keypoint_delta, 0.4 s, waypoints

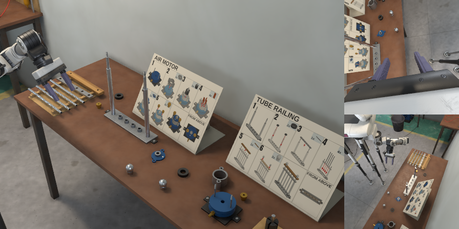R -408 817 1286, 48 83 -27, -61 10 -79, 66. Base. Camera 1117, 0 58 81, 100 0 0

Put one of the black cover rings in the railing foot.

R512570616506486556564487528
